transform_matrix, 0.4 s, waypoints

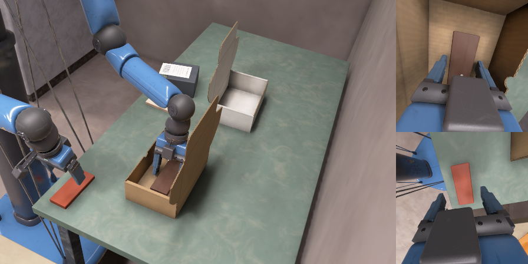R 261 -179 86, 2 26 -97, 100 -7 0, 85. L 491 -11 20, -1 -27 -96, -100 2 0, 70. Base. Camera 777 -708 888, -21 71 -67, 92 37 9
right matrix: 0.066 0.998 0.020 0.261 0.964 -0.069 0.257 -0.179 0.257 0.003 -0.966 0.086; gripper: 0.085
left matrix: -0.018 -1.000 -0.008 0.491 -0.963 0.019 -0.269 -0.011 0.269 0.003 -0.963 0.020; gripper: 0.070
base: 0.000 0.000 0.000

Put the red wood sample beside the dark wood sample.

right matrix: 0.066 0.998 0.020 0.262 0.964 -0.069 0.257 -0.179 0.257 0.003 -0.966 0.086
left matrix: -0.013 -1.000 -0.007 0.491 -0.963 0.015 -0.268 -0.010 0.268 0.003 -0.963 0.063
